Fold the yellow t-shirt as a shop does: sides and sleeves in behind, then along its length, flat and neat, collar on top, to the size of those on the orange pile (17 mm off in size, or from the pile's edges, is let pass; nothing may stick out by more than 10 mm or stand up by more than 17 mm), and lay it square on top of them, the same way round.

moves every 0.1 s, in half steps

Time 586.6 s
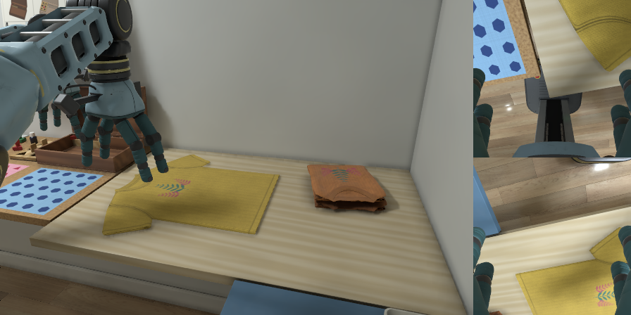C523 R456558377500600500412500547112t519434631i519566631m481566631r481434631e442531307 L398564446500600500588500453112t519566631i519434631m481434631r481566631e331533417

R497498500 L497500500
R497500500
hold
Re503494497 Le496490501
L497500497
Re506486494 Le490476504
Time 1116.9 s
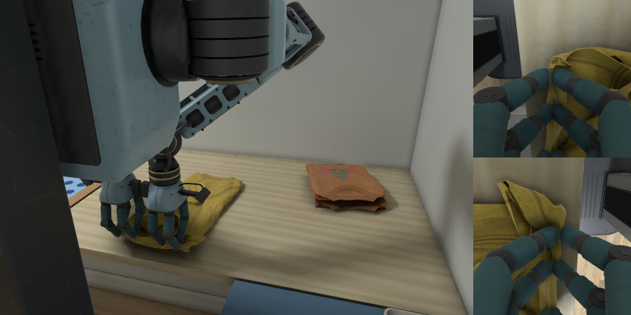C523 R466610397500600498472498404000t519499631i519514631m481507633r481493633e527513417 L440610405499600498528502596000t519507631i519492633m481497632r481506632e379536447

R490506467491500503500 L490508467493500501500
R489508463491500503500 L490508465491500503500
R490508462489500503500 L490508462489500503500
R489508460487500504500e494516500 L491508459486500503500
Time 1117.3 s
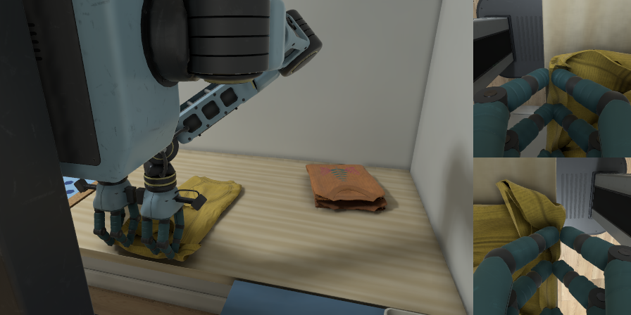C523 R464612392498600494472493404000t519499631i519514631m481507633r481493633e526516417 L438612400498600494528507596000t519507631i519492633m481497632r481506632e379538446

R489508460484500504500e494514500 L488508459484500504500
R488510459484500504500e493514501 L488510459484500504500
R489510457484500504500 L488510459486500506500
R489510457486500506500 L489510460484500504500
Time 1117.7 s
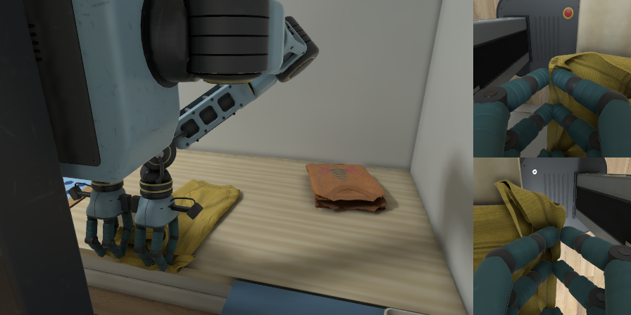C523 R462613385496599485472484405000t519499631i519514631m481507633r481493633e525519417 L436613393496599485528516595000t519507631i519492633m481497632r481506632e379541445

R491510459486500506500 L489510460484500504500e503510494
R490510462484500504500 L490510462486500503500
R490510465486500503500 L490508465487500504500
R492508469487500504500 L492508469487500504500
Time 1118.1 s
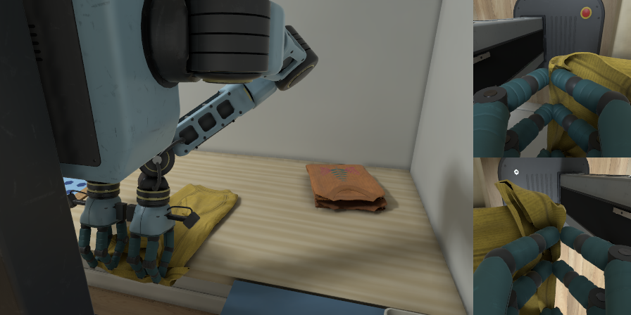C523 R460615379493597476473475407000t519499631i519514631m481507633r481493633e525523416 L434615386493597476528524593000t519507631i519492633m481497632r481506632e379543444

R493508470489500503500 L490508470489500503500
R493506473490500504500 L493508473489500503500
R493506476491500503500 L493506476491500503500
R493506479491500503500 L493506479491500503500
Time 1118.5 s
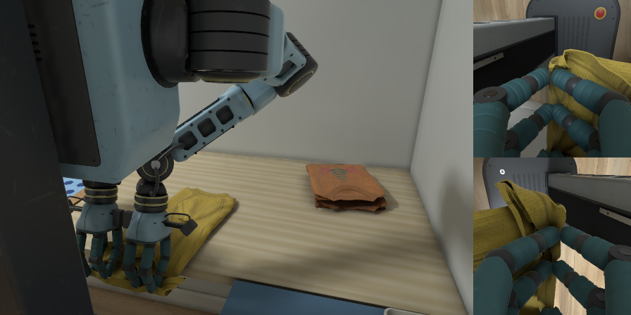C523 R459616374491595470474468409000t519499631i519514631m481507633r481493633e525526416 L433616381491595470527532591000t519506631i519492633m481497632r481506632e379545443

R495506480493500501500 L495504480493500501500
R495504483493500501500 L496504482493500501500
R496504484 L496504484i500546460
R497502489
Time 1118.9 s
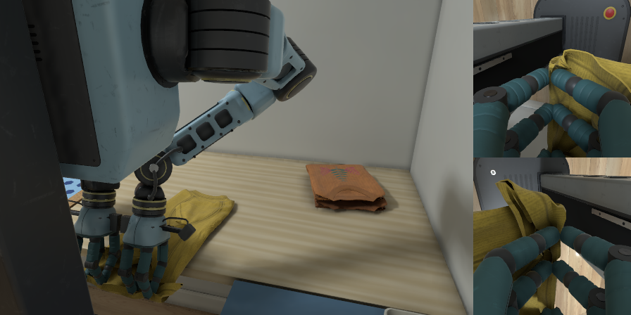C523 R458617371490594466474465410000t519499631i519514631m481507633r481493633e524528415 L432617378490594466527535590000t519506631i519492633m481497632r481506632e379546442

L497502494499500501500
hold
L500500497
hold
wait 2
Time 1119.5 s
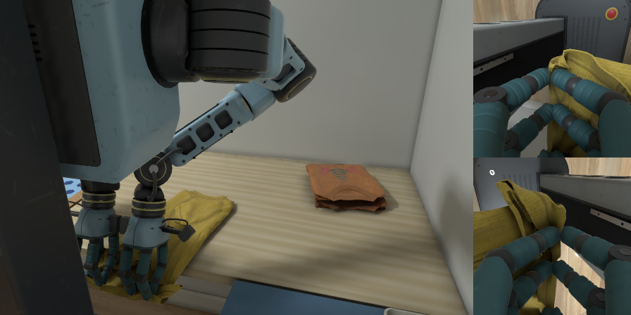C523 R458617370490594466474465410000t519499631i519514631m481507633r481493633e524528415 L432617378490593466526536589000t519506631i519492633m481497632r481506632e379547442

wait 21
Lt500473482i500543466m500538467r500462468
Lt500488492i500524484m500519485r500480485
L500500497t500507498i500498496m500493497r500505497
Lt500514500i500487498m500483499r500515499
Lt500515501i500485499m500484501r500514501
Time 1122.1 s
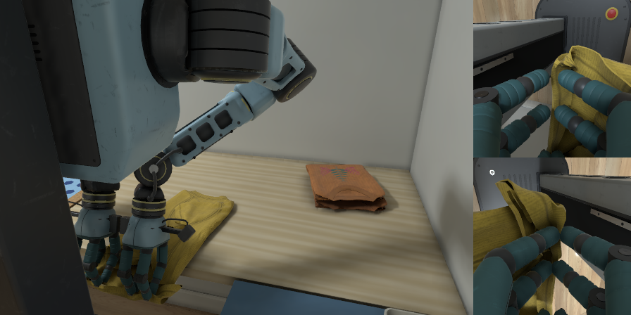C523 R458617370490594466474465410000t519499631i519514631m481507633r481493633e524528415 L432617378490593466526536589013t519516630i519487630m481487630r481513630e379547442

hold
Lt500503501i500495501r500505501
hold
hold
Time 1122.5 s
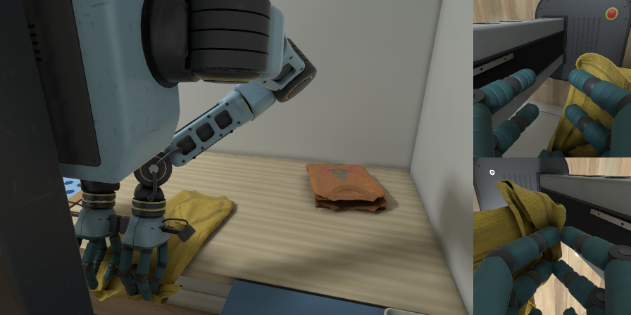C523 R458617370490594466474465410000t519499631i519514631m481507633r481493633e524528415 L432617378490593466526536589027t519522631i519478631m481479631r481520631e379547442

L499500496t500499500
L499498496
L497496494
L499494496
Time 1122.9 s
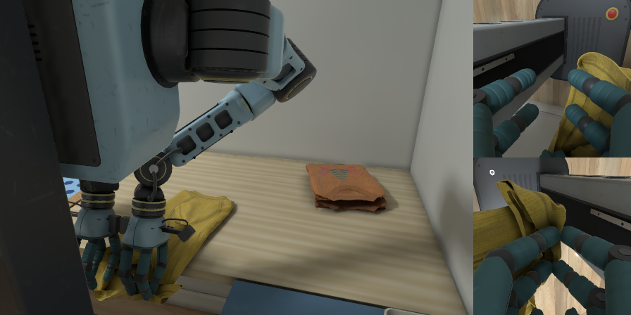C523 R458617370490594466474465410000t519499631i519514631m481507633r481493633e524528415 L432617378490593466526536590027t519521631i519478631m481479631r481521631e379547442

L499490496
L500484497501500499500
L500476497504500499500
L501468501507500499500
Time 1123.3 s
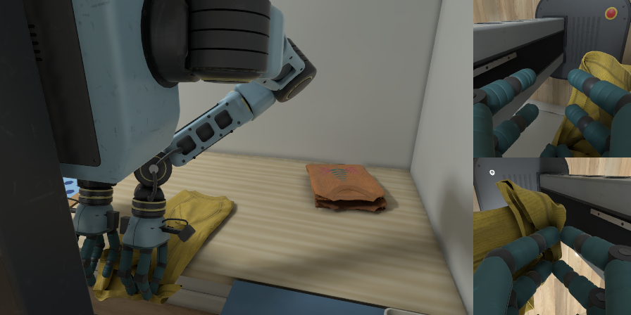C523 R458617370490594466474465410000t519499631i519514631m481507633r481493633e524528415 L432615377490594466527535590027t519521631i519478631m481479631r481521631e379546442

L503458506509500497500
L504458513509500497500
L503464517509500497500
L504472521510500499500
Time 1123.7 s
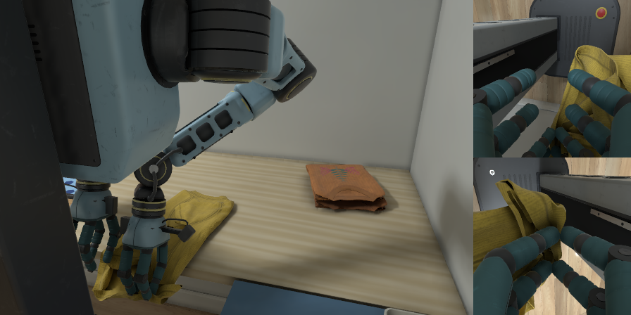C523 R458617370490594466474465410000t519499631i519514631m481507633r481493633e524528415 L432608379492595471527530591027t519521631i519478631m481479631r481521631e379543444

L505476523510500499500
L507476524510500499500
L507476527510500499500e503474514
L507476530511500497500
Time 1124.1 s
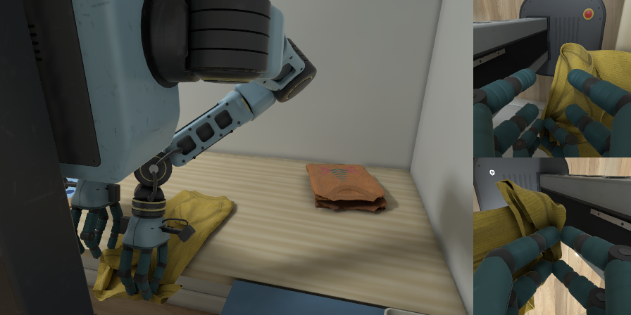C523 R458617370490594466474465410000t519499631i519514631m481507633r481493633e524528415 L434603385493597477527524593027t519521631i519478631m481479631r481521631e380540445

L508476531513500496500
L510478535513500496500
L512480541513500496500
L514484545514500497500
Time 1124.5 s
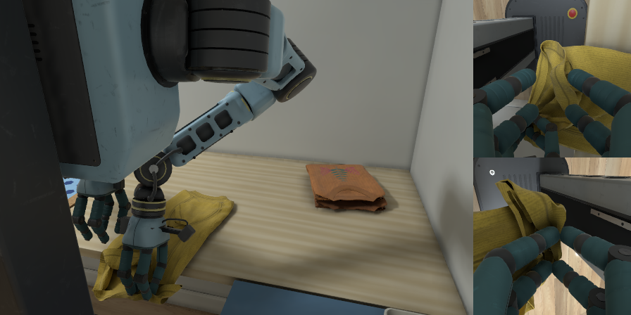C523 R458617370490594466474465410000t519499631i519514631m481507633r481493633e524528415 L435600392496599485528516595027t519521631i519478631m481479631r481521631e379536447

L515486550516500496500
L518490555516502496500
L519492562514502494500
L522492568516502496500
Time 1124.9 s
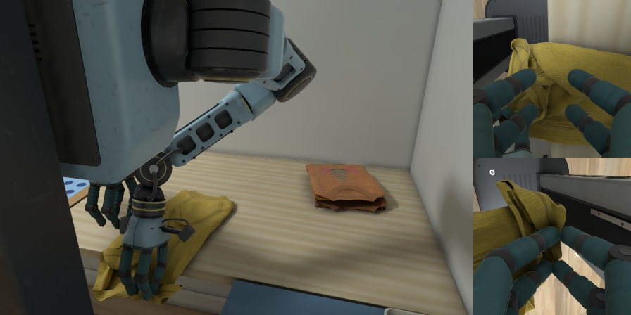C523 R458617370490594466474465410000t519499631i519514631m481507633r481493633e524528415 L438598400498600492529508595027t519521631i519478631m481479631r481521631e379532449

L523492572516500496500
L529492575516500496500
L529494578517500495500e500472508
L530496579517502495500
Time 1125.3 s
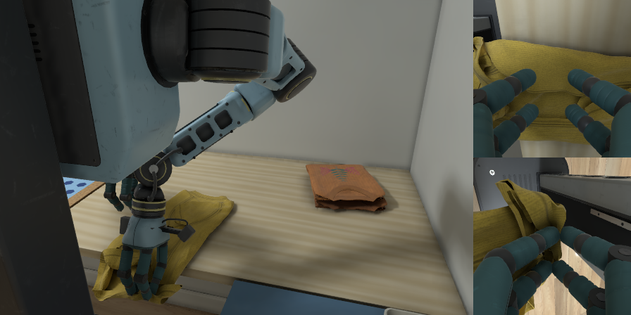C523 R458617370490594466474465410000t519499631i519514631m481507633r481493633e524528415 L444597415501600502529498596027t519521631i519478631m481479631r481521631e378528450

L533496580518502496500
L536498580517502495500
L539498580517502495500
L543502578514502494500
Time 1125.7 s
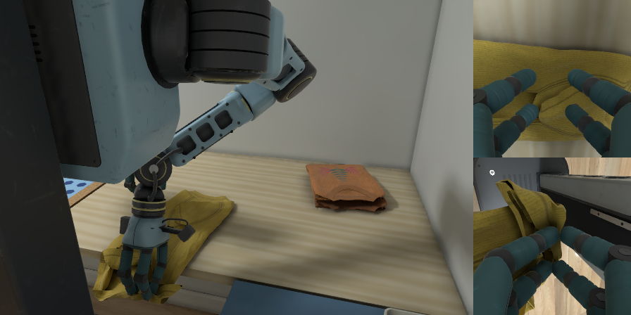C523 R458617370490594466474465410000t519499631i519514631m481507633r481493633e524528415 L450597430504599512530488595027t519521631i519478631m481479631r481521631e379525451

L549504575514502494500
L554508573514504494500
L557510570514504494500
L556512566513504496500
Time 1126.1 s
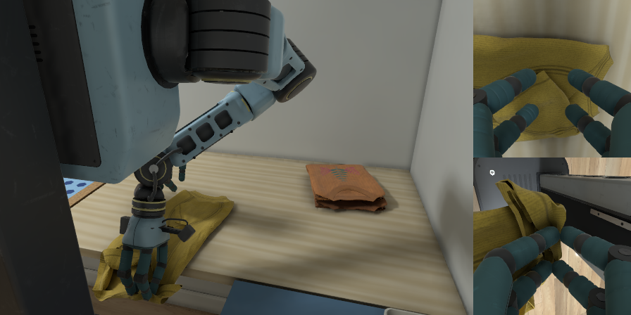C523 R458617370490594466474465410000t519499631i519514631m481507633r481493633e524528415 L460598443507598519532480593027t519521631i519478631m481479631r481521631e384525451

L553514560513502496500e542500500
L549514553513502496500
L543516547511502494500
L538516541510502496500
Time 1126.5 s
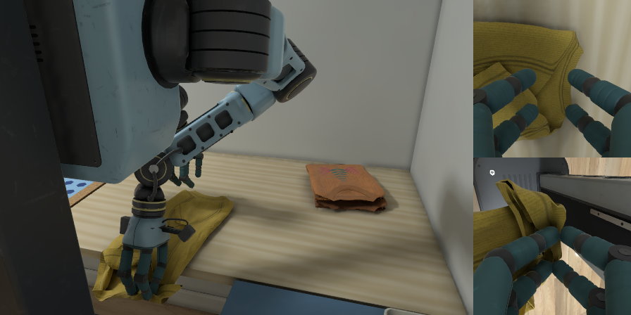C523 R458617370490594466474465410000t519499631i519514631m481507633r481493633e524528415 L468601453509596525532473591027t519521631i519478631m481479631r481521631e391525451

L532516536510502496500
L527518530509502497500
L521522524509502497500
L517528520506502497500
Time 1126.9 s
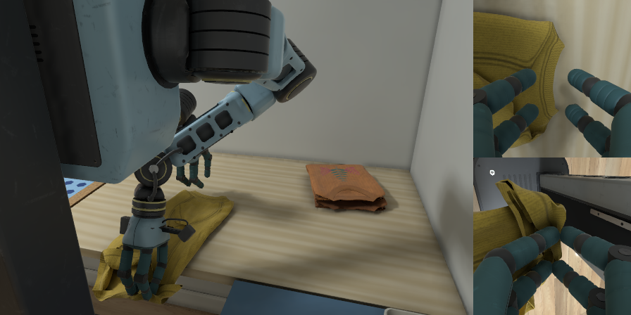C523 R458617370490594466474465410000t519499631i519514631m481507633r481493633e524528415 L473605458510595529533469589027t519521631i519478631m481479631r481521631e395527450

L514534517506500497500
L510536513506500497500
L506536506
L501532501
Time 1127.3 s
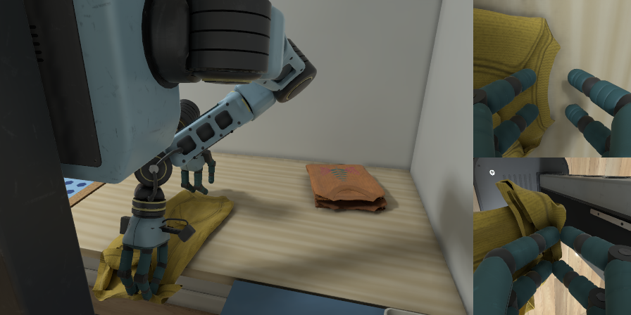C523 R458617370490594466474465410000t519499631i519514631m481507633r481493633e524528415 L475611461512594532533466588027t519521631i519478631m481479631r481521631e398530449

L499532499501500499500
L499524499
L499514499
hold
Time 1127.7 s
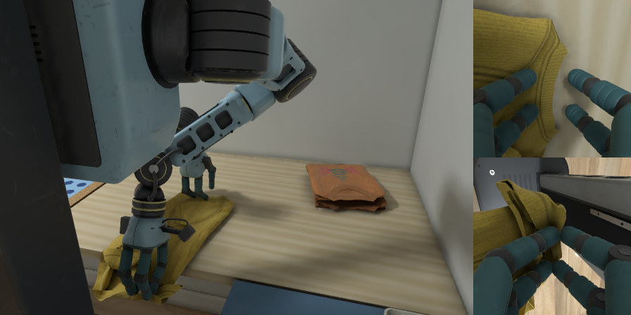C523 R458617370490594466474465410000t519499631i519514631m481507633r481493633e524528415 L475615461512594532533466588026t519521631i519479631m481479631r481521631e399532448

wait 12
Li500498500
Rt500528479i500457469m500458464r500543463
Rt500517487i500468480m500469477r500532476
R499500496t500495497i500490495m500494493r500506493
Rt500481500i500506500m500513498r500488498
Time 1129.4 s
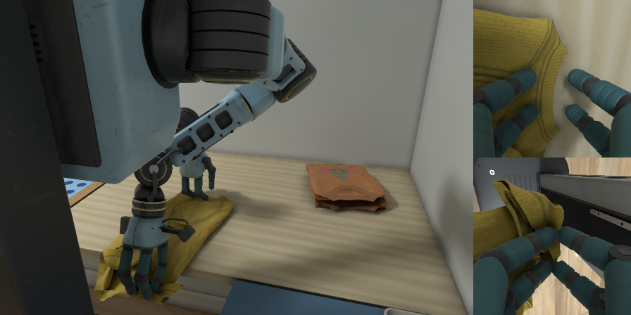C523 R458617370490594466474465410000t519495630i519511630m481508631r481492631e524528415 L475615461512594532533466588026t519521631i519479631m481479631r481521631e399533448

Rt500480501i500510501m500515499r500485498 Li500498501
R499500499t500484502i500512502m500516501r500485500
Rt500495501i500506501m500507501r500493501
Rr500498500
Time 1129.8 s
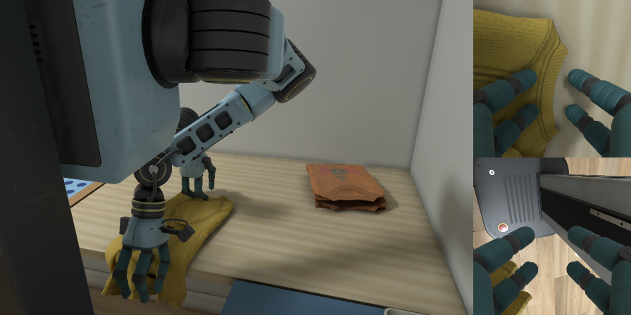C523 R458617370490594466474465410028t519477631i519521631m481522631r481478631e524528415 L475615461512594532533466588026t519521631i519479631m481479631r481521631e399533448

Li500498501
Rm500499500r500501500
R500500497
R499498496 Li500498501
